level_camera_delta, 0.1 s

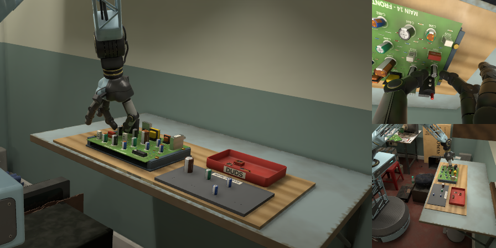R -192 340 1204, 10 96 26, -88 -4 47, 25, tips 0 -25 176, 30 109 169, 0 23 178, -30 111 168. Base. Camera 1213, 2 26 97, 100 -8 0

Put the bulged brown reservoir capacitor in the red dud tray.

R505479496498497501507t500496500i500514489m500504500r500512491 B500500500
